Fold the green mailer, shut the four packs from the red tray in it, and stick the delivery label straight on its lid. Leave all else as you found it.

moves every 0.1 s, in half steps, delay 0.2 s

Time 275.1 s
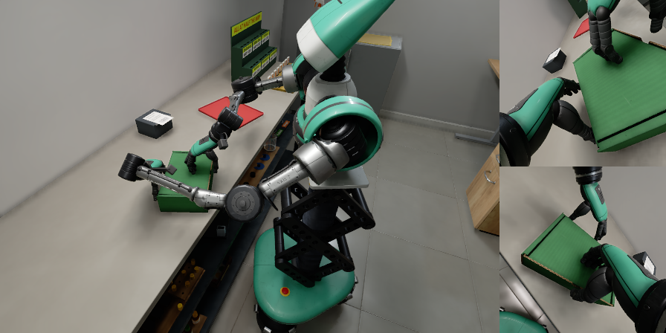C538 R469662444505600499400505500060t515509624i521584625m504583625r487585621l473587610e502625529 L430671434500599514501514401096t515512623i521395624m504394626r487393622l472396602e505634380

R498428500500500498500e488464493 L500414500
R500442500 L504442500
hold
hold
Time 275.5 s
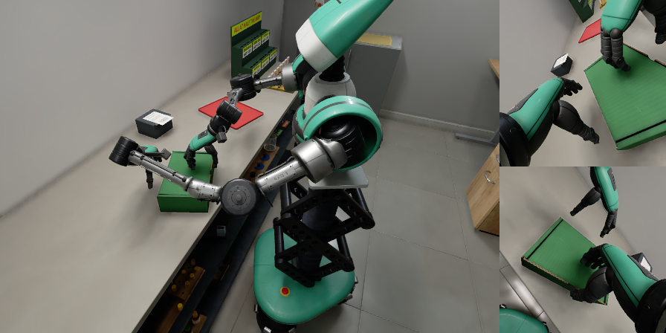C538 R469653444507600500400507499061t515509624i521584626m504584625r487585621l473587610e500620529 L429653434500599514501514401096t515512623i521395624m504394626r487393622l472396602e502627379

R498500500
L500500500
hold
R502494500 L502494500
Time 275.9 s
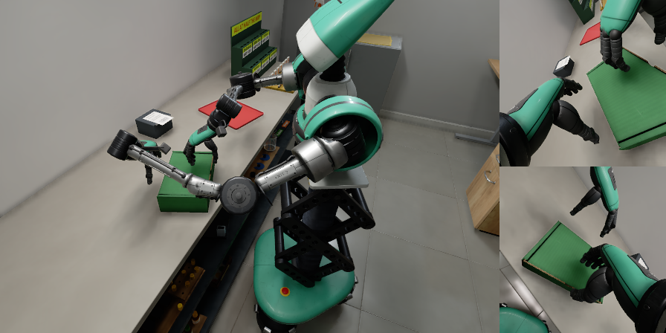C538 R469652444507600500400507499061t515509624i521584626m504584625r487585621l473587610e500620528 L429653434500599514501514401096t515512623i521395624m504394626r487393622l472396602e502627380

R502482500e510508493 L500482500500500502500e502490508
R502468500e519506487 L500466500e505474516
R502454500500500502500e523494485 L502450500e505456520
R502446502e521484485 L504444500e505450520
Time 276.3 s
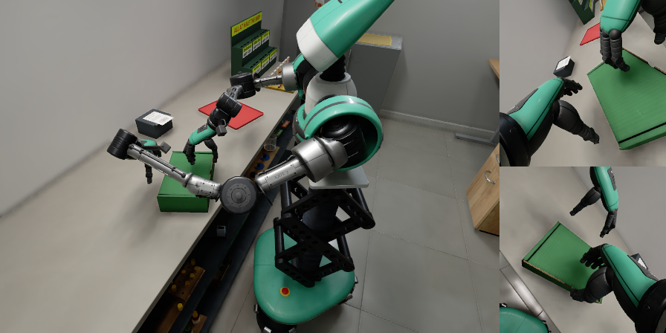C538 R469649444507600500400507499061t515509624i521584626m504584625r487585621l473587610e502621527 L429650434500599514501514401096t515512623i521395624m504394626r487393622l472396602e502625381

R502448500e519480485 L502446500e503450518
R500456500e517476489 L500454500e503452516
R498458500e517476489 L498458500e505452514
R500460500e517474489 L498460500e505452514
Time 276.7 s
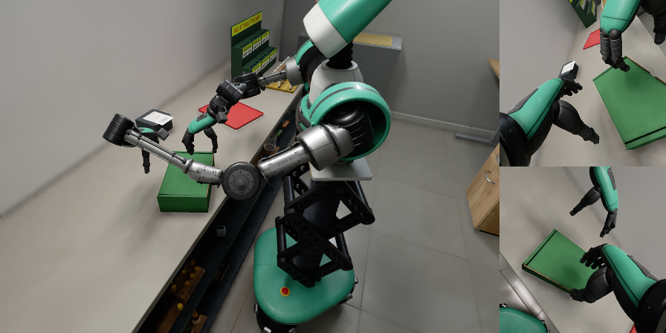C538 R470638444506600500400506499061t515509624i521584626m504584625r487585621l473587610e506617524 L429639434499599514501514401096t515512623i521395624m504394626r487393622l472396602e503614385

R502458500e516472491 L500458500e505452514
R502458500e515474489 L502458500e503452512
R500460500e517478487 L500460500e503454512
R500464500500500498500e519482485 L500464500e503456514
